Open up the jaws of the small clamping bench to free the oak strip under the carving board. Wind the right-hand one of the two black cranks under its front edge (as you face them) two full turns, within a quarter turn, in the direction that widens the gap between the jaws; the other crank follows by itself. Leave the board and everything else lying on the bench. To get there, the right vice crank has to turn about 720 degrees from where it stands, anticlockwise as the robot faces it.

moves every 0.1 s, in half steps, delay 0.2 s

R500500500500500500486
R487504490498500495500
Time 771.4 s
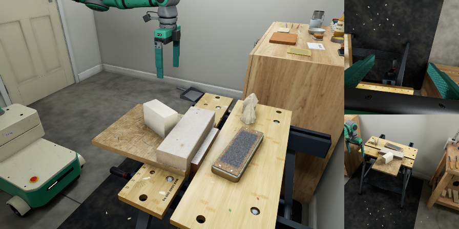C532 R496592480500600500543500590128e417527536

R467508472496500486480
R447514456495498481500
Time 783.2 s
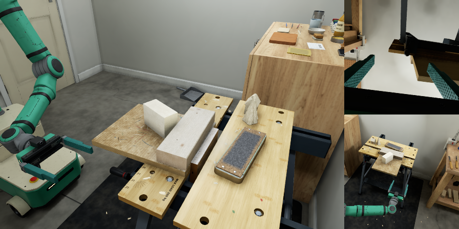C532 R430626379590497457543500590128e359598501

hold
R497500501
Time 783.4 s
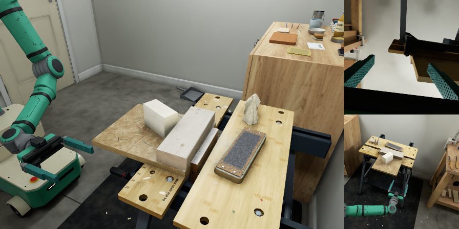C532 R429626379590497457543500590128e359598501

R500500500
R504498500
hold
R502500501
hold
hold
hold
Re508496502
R497500498
hold
hold
hold
hold
hold
hold
hold
hold
hold
hold
hold
hold
R497498501
hold
R502500501
R506500501
hold
hold
hold
hold
R497500501
R497500498
R498500496
hold
hold
hold
hold
hold
hold
hold
hold
hold
R501500503
R502500504
R503500502
hold
hold
hold
hold
hold
hold
R498500499
R498500496
hold
hold
hold
hold
hold
hold
hold
hold
hold
hold
hold
hold
hold
hold
hold
hold
hold
hold
hold
hold
hold
hold
hold
R496498502
hold
R502500501
R506500501
hold
hold
hold
hold
hold
hold
R497500498
hold
hold
hold
R500500500
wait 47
done
